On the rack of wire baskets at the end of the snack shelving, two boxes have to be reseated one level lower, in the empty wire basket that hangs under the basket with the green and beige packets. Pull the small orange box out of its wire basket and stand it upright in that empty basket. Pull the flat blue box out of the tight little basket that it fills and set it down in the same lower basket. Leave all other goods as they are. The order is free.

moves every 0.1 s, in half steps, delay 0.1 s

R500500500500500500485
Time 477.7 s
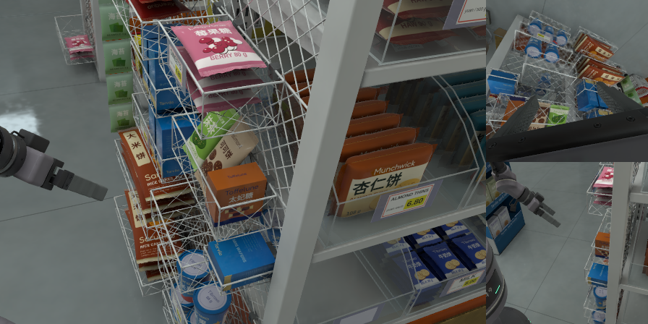C541 R443659412542576550415513551110e422532353

R501500503498504506500
R503500503497510516500
R506500506495518528500
R504498508494522540500
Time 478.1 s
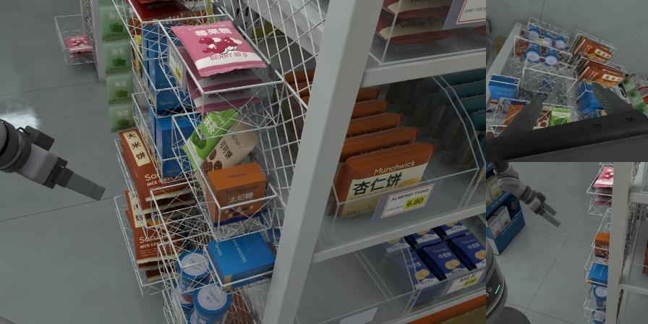C541 R444659412538580546417507556095e423531352

R500496508495524549500
R498496508498524554500
R495496509499524556500
R496496507501524557500
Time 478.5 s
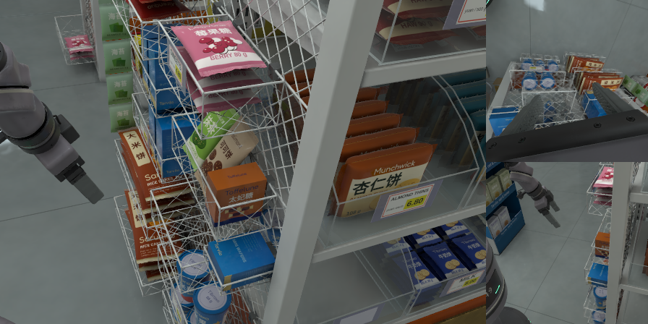C541 R443658414514591539432480570095e434526350

R496496505504524556500
R499496504508524555500
R503498503511526552500
R508500502510528549500
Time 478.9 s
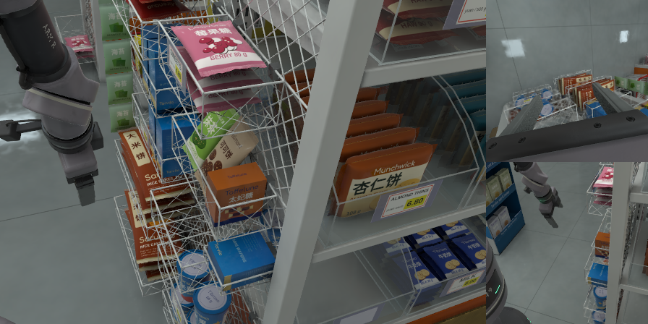C541 R443657416484589543460454579095e446526349

R511502499510530547500
R516506497511534545500
R521508494510538541500
R523512493510540536500
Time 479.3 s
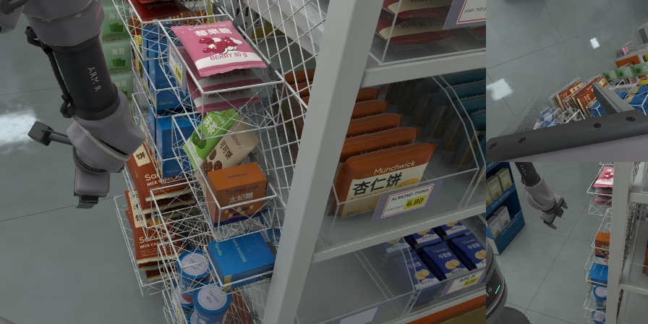C541 R446658416467576556499440580095e458530351

R521514492508542534500
R523514493505544531500
R525516493504546528500
R525518493503546524500
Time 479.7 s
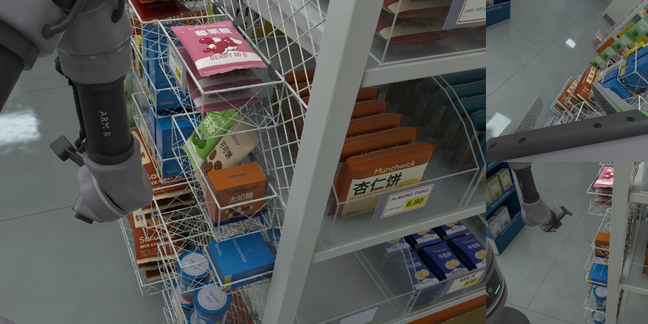C541 R451660414471565570540441571095e465537354

R525520495500546521500
R523520494498548520500
R521520492498550518500
R522522490497548516500
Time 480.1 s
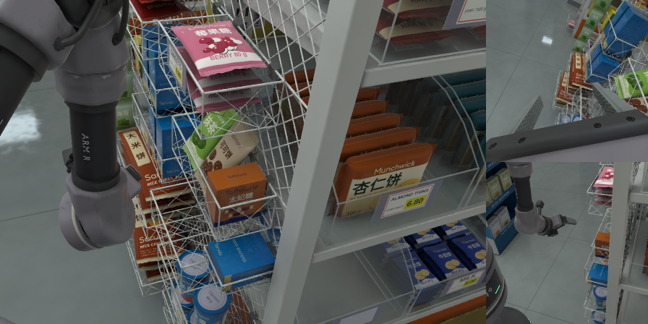C541 R456665413487561578571451550095e466543358

R523524488498548514500
R523522486498548514500
R522522484498550512500
R522520484499550510500
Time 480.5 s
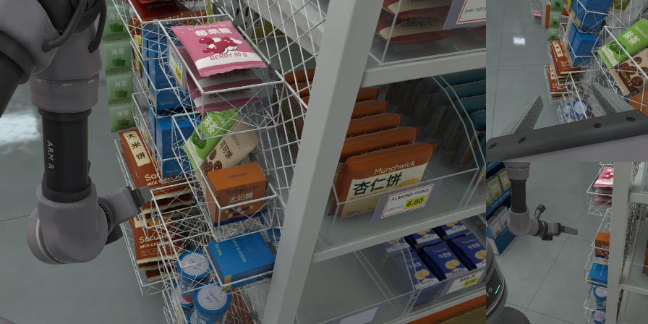C541 R462670410508562578590462521095e459547364

R522520484501550509500
R524518482504550508500
R524516482506550508500
R526516483508550507500
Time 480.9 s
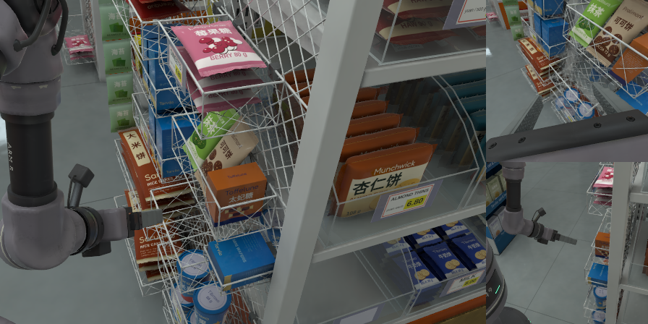C541 R467674406532562571594468485095e448552369

R529516482513550506500
R529516482515550505500
R529518482516548503500
R528518484518548502500
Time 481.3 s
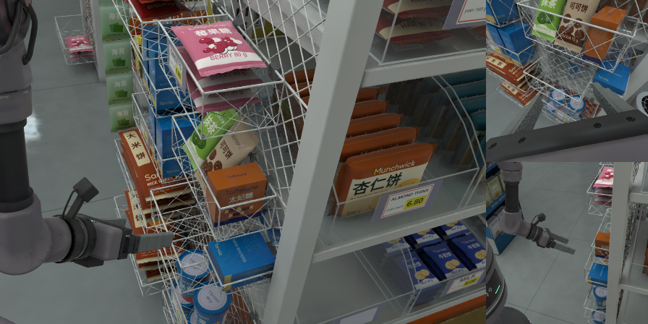C541 R474677402554558561583476449095e438558372

R530516484523546501500
R532516485526544498500
R535518488527540494500
R537518489526536491500
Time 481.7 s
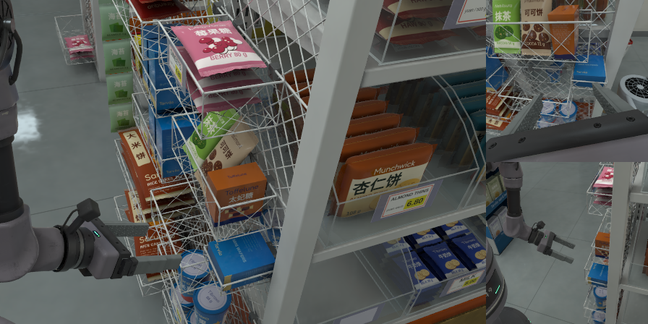C541 R482681398573548549560488421095e431568375

R538516491525530487500
R540514492524522482500
R537510495521516481500
R535508496514510481500
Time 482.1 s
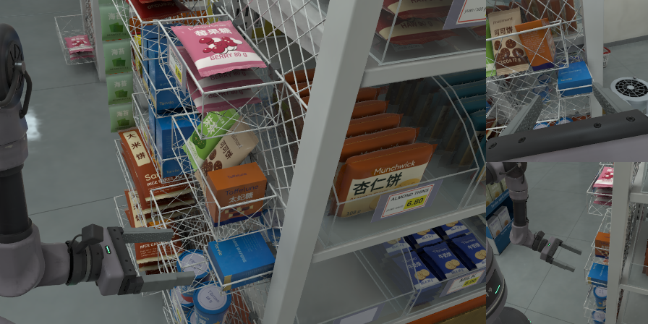C541 R491684395587531539542498409095e431582378

R528506498509504484500
R519504500506502487500
R510502501505500491500
hold
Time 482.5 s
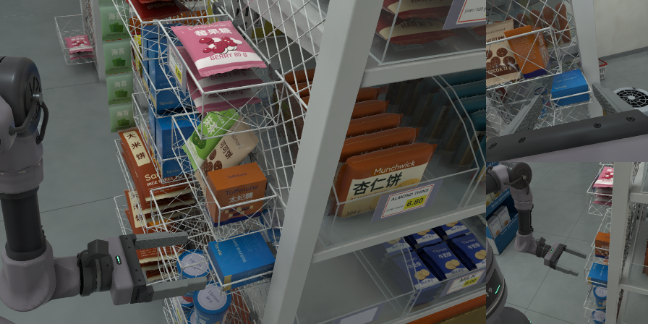C541 R496685395591518538538500408095e434593378

R500500500
hold
hold
R515500505502500492500
R537500509507500483497
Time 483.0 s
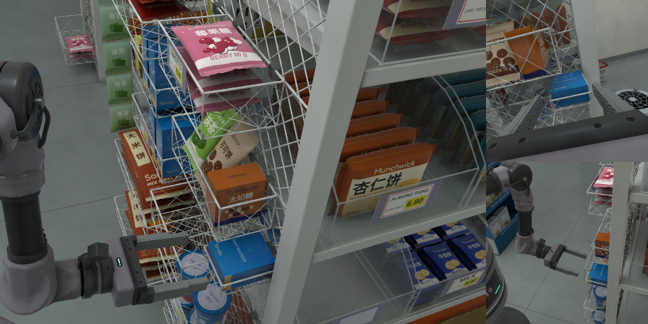C541 R497685395591517538539500408095e434594378

R554504515508500480500
R562506522508498481500
R561506521506498487497
R553506519502498494497
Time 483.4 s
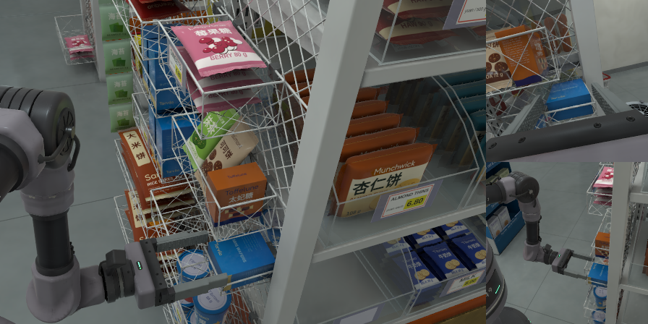C541 R507686399592503538538500408092e445604377

R539504516501498498497
R526506512500498500497
R513508506500500500497
R506512502500500500497
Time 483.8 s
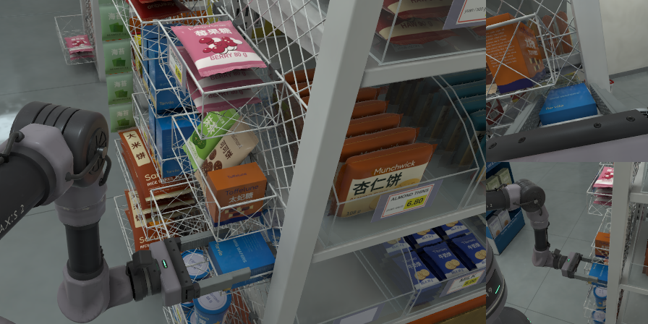C541 R516687402592500539539500408086e453607375

R502512501500498500497
R500510500499500502497
hold
R500508500500500500497
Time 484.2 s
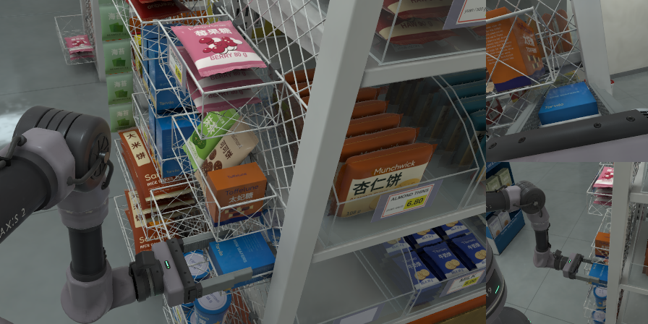C541 R517688402592500539539500408082e454608375

R500508500500500500497
hold
R500500500
R502488501
R502474501500500500497
R504466501500500500497
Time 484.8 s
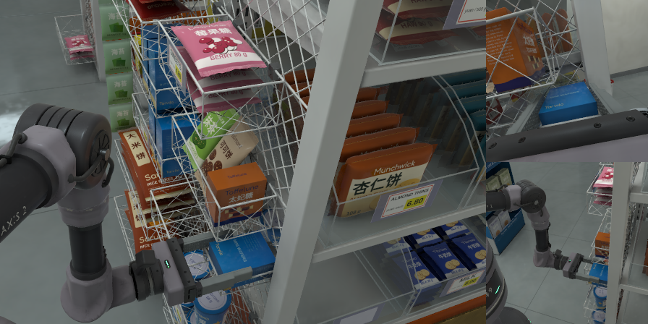C541 R517687402592500539539500408082e454607375

R511476505501500498497
R519488508
R526494512
R531498514
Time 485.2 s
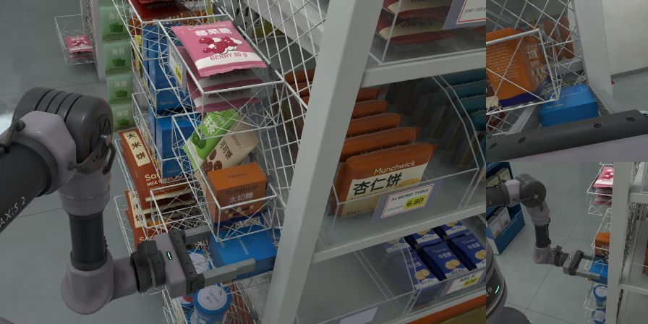C541 R518682403592501539539500408082e455602376

R533500515502500501497
R534500513
R530498511
R530496511
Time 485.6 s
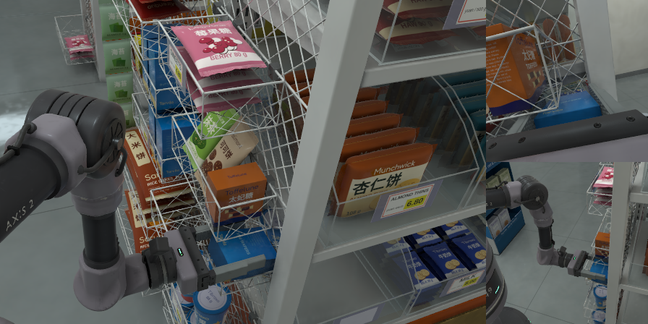C541 R523682405592500539539499408082e459602375

hold
R506496502
R495498496501502504500
R483502493500502508500
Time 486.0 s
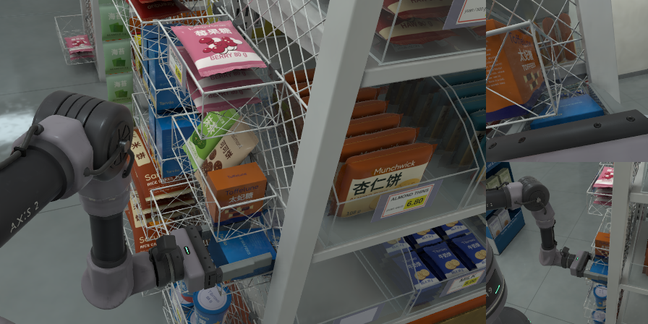C541 R525682406592500539539499408082e461602374

R476508490498498514500
R469510490497496516510
R475508492498498514500
hold
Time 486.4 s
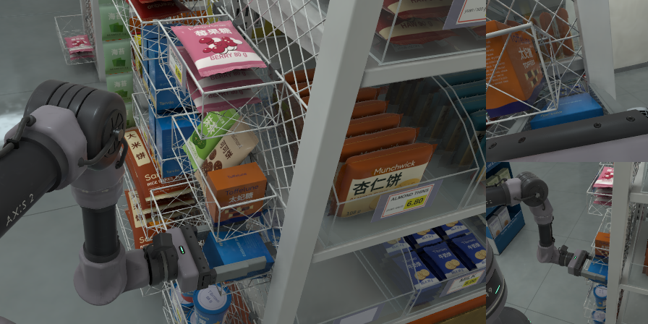C541 R522683404592507538538499408081e458598376

R494502498
hold
R500500500
hold
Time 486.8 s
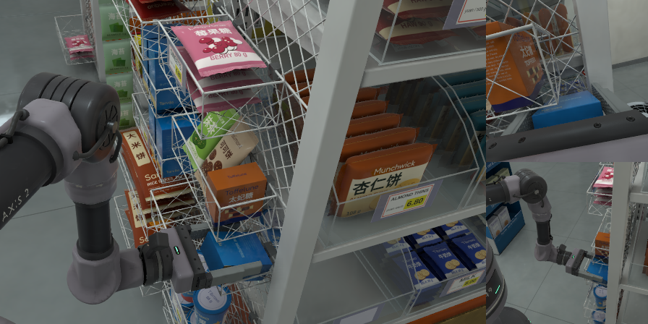C541 R520684404592511538539500408092e457597376

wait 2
R494506498496500507500
R489512495493500515500
R484514491491500522500
R480514492489500528500
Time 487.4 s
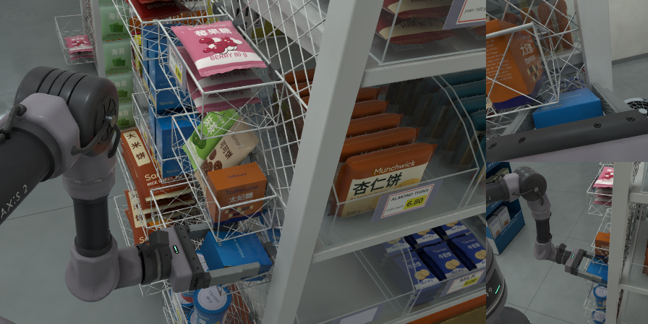C541 R519685403591516538539500408092e457594376

R476512490485500533500
R474510490484500537497
R478504491484500537500
R482500490485500535500
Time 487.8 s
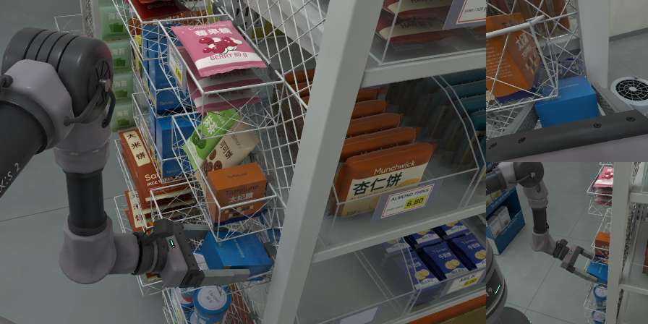C541 R514687401584540536539500408092e456580376

R487500494489500528500
R492502498492500520497
R498502499494500513500
R501500498498500506497
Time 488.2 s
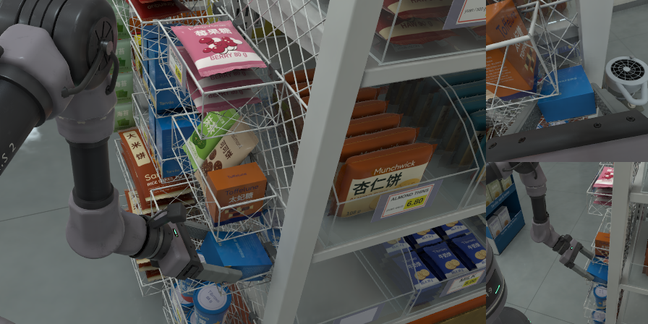C541 R511688400574560532539500408086e459568373

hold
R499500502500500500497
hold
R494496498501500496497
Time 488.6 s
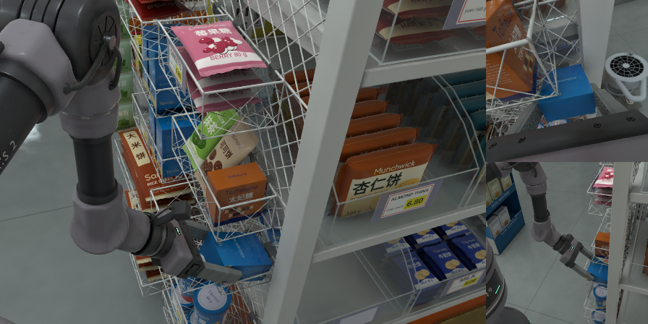C541 R511688400572562531539500408083e460566372

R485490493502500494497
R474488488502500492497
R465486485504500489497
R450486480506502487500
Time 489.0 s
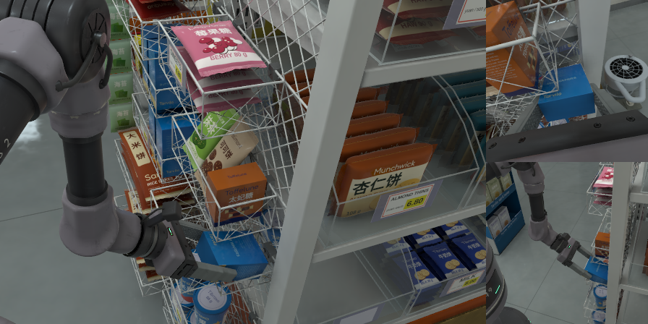C541 R507686398574559532539500408082e456566373

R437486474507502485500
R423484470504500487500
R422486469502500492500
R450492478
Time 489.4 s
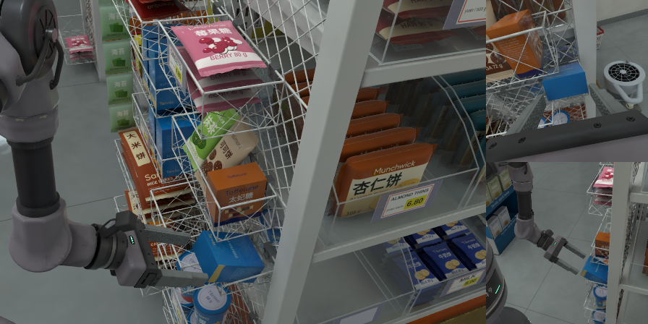C541 R494683393580550534539500408083e440569376

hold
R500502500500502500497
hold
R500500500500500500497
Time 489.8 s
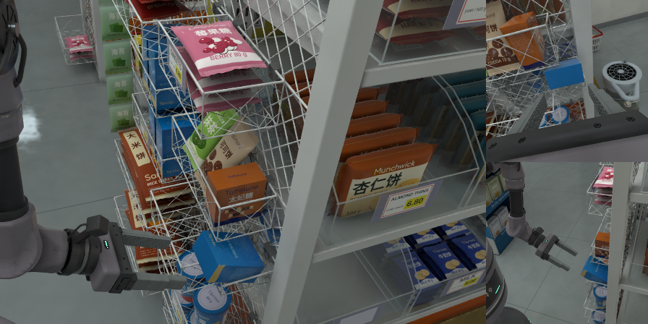C541 R488682390580549534539500408079e432569375

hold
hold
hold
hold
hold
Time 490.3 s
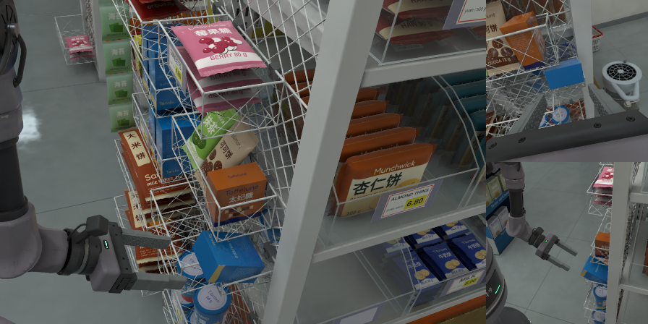C541 R488682390581549534539500408079e432569375

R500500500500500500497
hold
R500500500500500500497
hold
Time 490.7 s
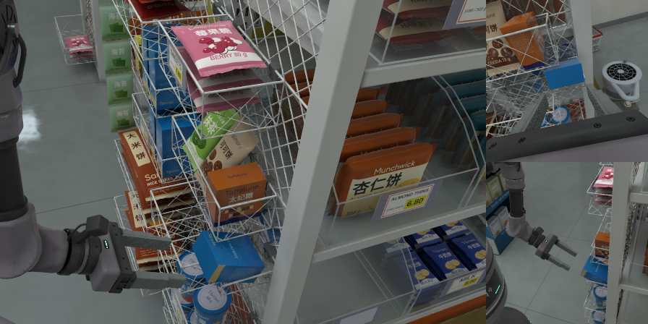C541 R488682390580549534539500408074e432569375

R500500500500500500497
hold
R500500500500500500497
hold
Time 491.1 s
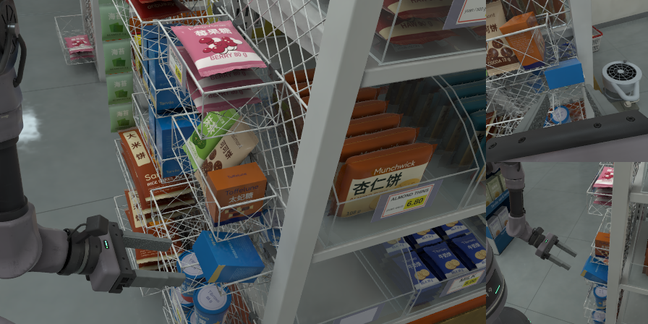C541 R488682390580549534539500408068e432569375

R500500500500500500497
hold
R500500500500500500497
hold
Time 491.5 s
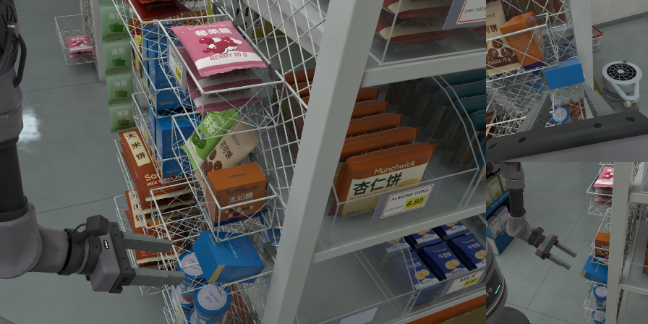C541 R488682390580549534539500408062e432569375

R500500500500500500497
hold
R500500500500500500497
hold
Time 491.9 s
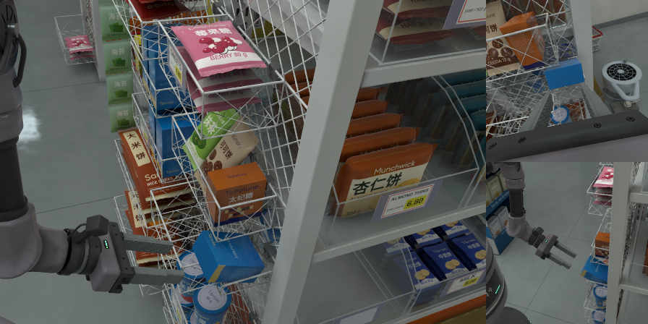C541 R488682390580549534539500408056e432569375

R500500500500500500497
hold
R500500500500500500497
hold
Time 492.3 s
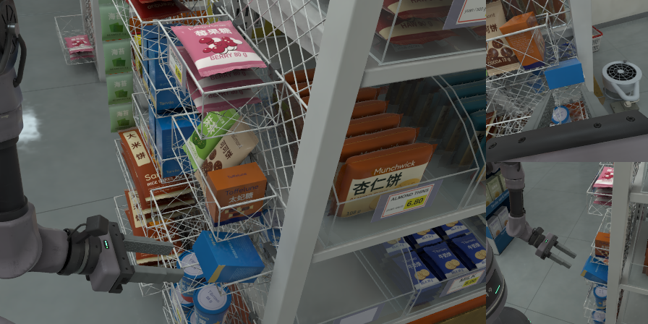C541 R488682390580549534539500408050e432569375

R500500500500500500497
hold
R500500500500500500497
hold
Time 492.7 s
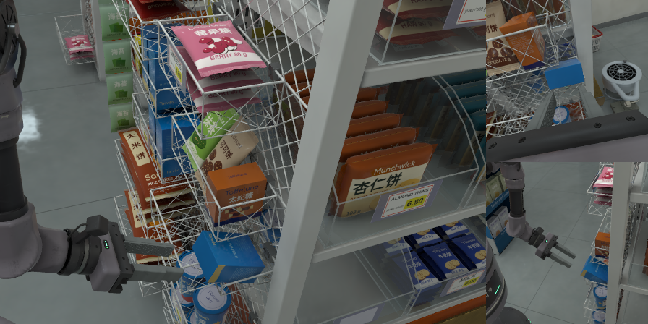C541 R488682390580549534539500408044e432569375

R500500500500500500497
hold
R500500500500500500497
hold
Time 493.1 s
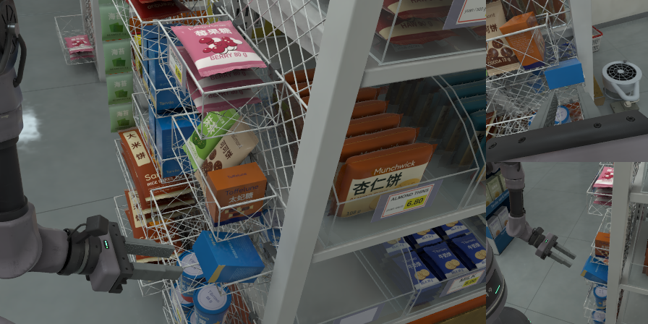C541 R488682390580549534539500408038e432569375

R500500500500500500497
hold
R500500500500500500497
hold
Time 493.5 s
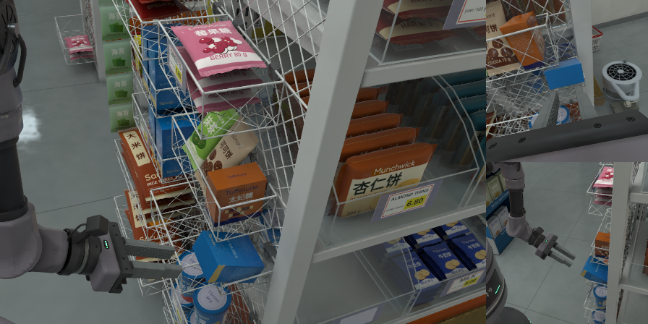C541 R488682390580549534539500408032e432569375

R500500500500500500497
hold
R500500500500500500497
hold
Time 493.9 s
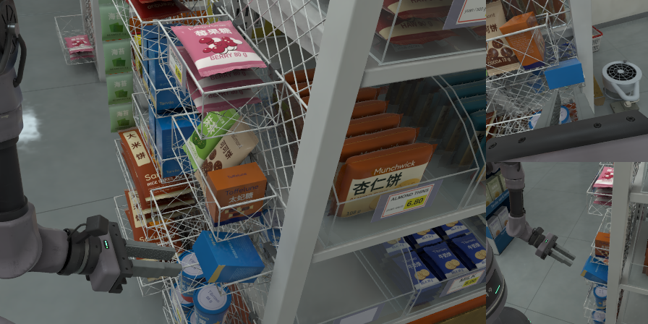C541 R488682390580549534539500408026e432569375

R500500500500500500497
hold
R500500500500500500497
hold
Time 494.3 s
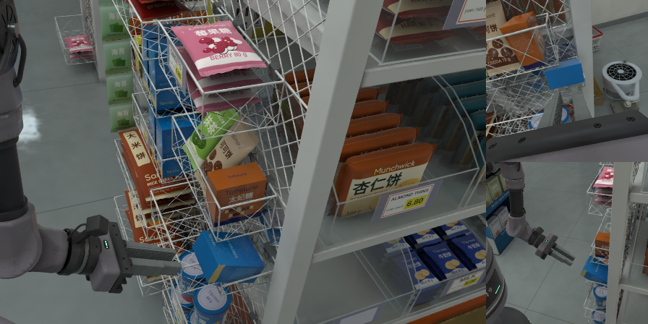C541 R488682390580549534539500408020e432569375

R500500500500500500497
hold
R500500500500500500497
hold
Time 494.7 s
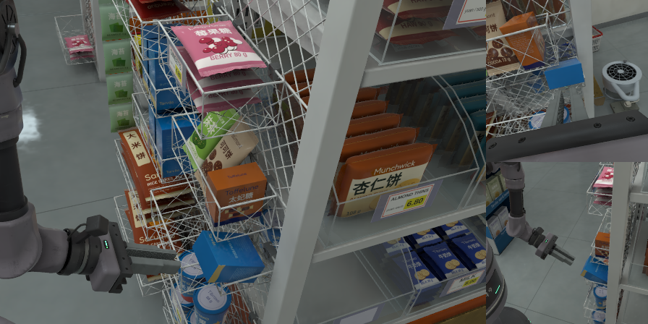C541 R488682390580549534539500408014e432569375

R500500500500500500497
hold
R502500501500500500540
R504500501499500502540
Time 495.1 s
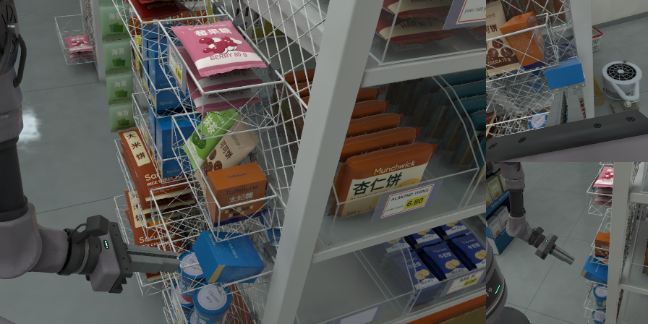C541 R488682390580549534539500408005e432569375

R510502503499500504540
R520502508496500505540
R527504513496498507540
R530504511497500510540
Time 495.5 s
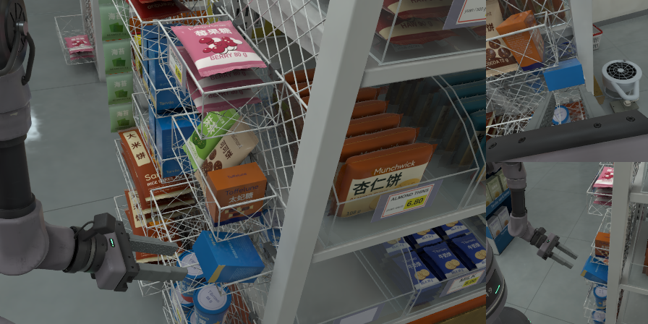C541 R490682391579551533539500408045e436568375

R524502510498500508530
R513500506
R504500501499500502500
R500500500
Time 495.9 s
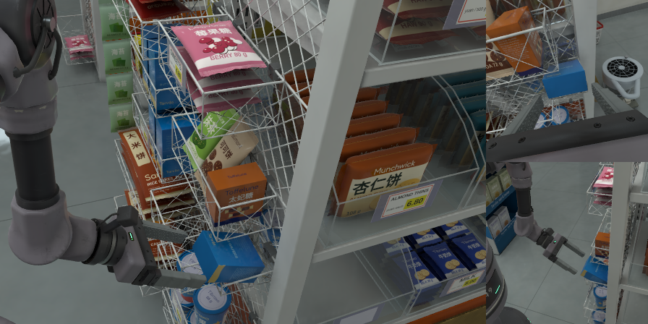C541 R495683393577555533539500408092e443565374

hold
R504500501
R515502507499500502500
R526506510498500506500
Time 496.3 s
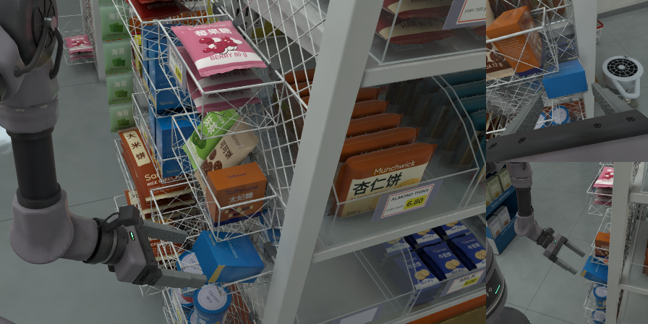C541 R495683393576556532539500408092e444565374

R537508516498500508500
R543508517498500508497
R539506516
R530506511499500504500
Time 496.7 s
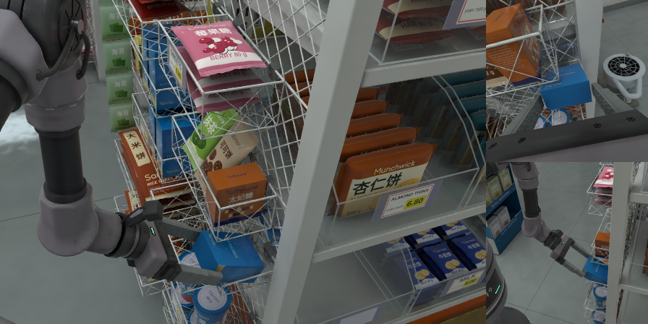C541 R503684397574560531539500408092e452564373

R519504508
R511502504499500502497
hold
R499500502500498500497
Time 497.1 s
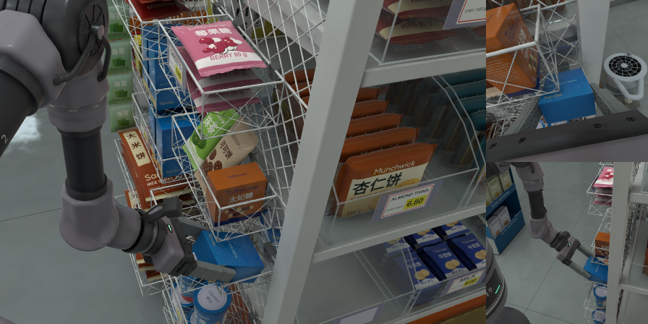C541 R508685398573562531539500408086e457564372

hold
R500500500500500500497
hold
R500500500500500500497
R498500499501500496500
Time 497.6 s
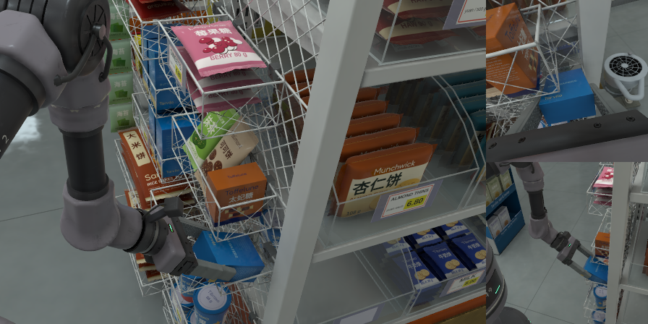C541 R508685399572562531539500408082e457564372

R490494497504500489497
R480490492507500483497
R469488486508500481497
R459488483508500481497
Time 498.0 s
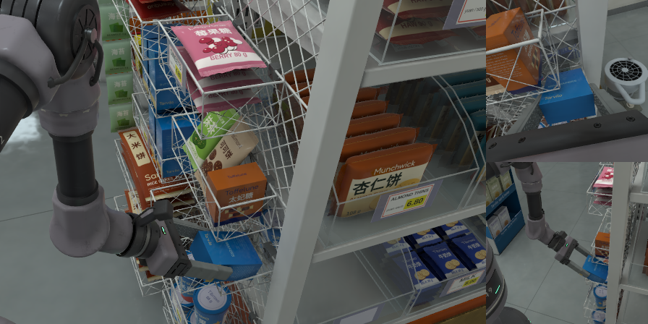C541 R506684398577555533539500408081e453567374

R446486479508500481497
R437488474507500485500
R439492475504500489497
R452494481
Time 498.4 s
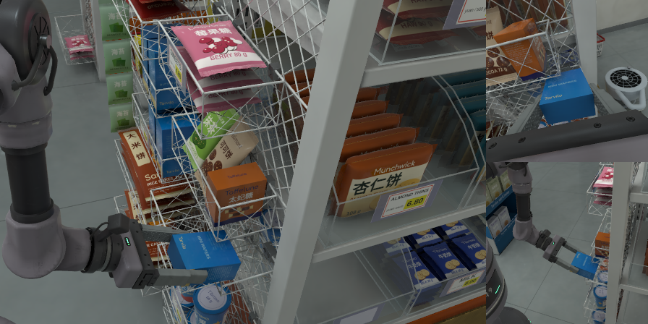C541 R494681393583544536540501408081e438572376

R474496490
R492500498501502498500
hold
R500500500500500500500
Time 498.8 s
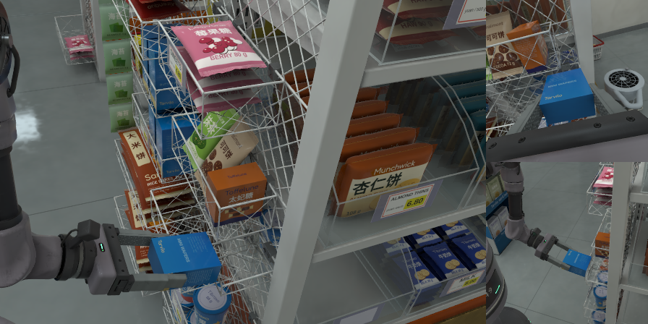C541 R488680390584541536539500408081e429574376

hold
hold
R486500517499496502500
R472502535498492506500
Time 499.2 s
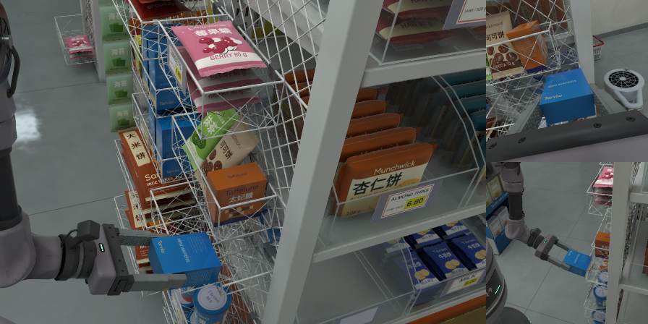C541 R488681390584541536539500408081e429574376

R466504550496490507500
R466506561495488509500
R471510566495488511500
R479512569495488511500
